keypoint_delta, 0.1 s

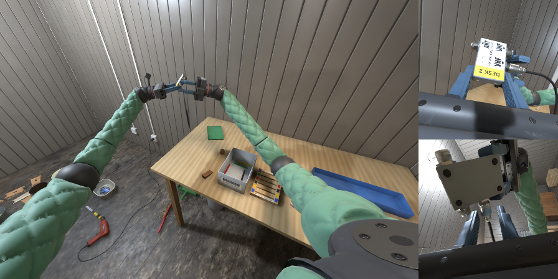R -141 239 769, -97 -21 -14, -20 98 -3, 32. L -174 255 822, 97 -20 14, 14 0 -99, 50. Camera 687, 0 60 80, 100 0 0

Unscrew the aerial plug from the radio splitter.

R500500500 L501500499498498510501498491
